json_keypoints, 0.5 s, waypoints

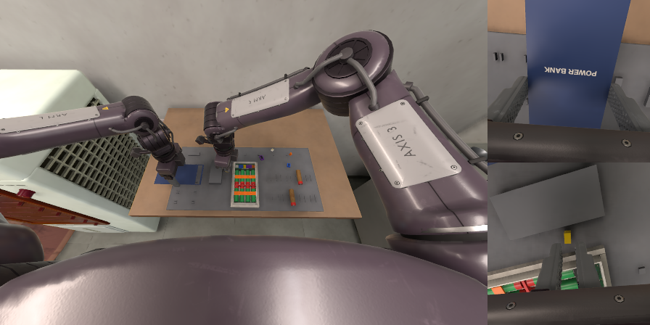R 463 68 46, 0 0 -100, 98 -19 0, 14. L 423 251 68, 0 0 -100, 100 -2 0, 87. Base. Head 0 58. Camera 125 3 625, 53 0 -85, 0 -100 0
{"right": {"points": [462.5, 68.0, 166.2, 446.2, 70.8, 46.1, 479.6, 64.4, 46.2]}, "left": {"points": [423.2, 250.3, 187.8, 476.4, 249.6, 67.5, 369.0, 251.4, 68.0]}, "base": [0.0, 0.0, 0.000], "head": [-0.001, 1.012]}

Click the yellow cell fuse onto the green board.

{"right": {"points": [464.3, 68.8, 157.7, 446.5, 72.5, 37.6, 482.5, 63.9, 37.7]}, "left": {"points": [423.3, 250.2, 187.8, 474.5, 249.7, 67.6, 371.0, 251.4, 68.1]}}
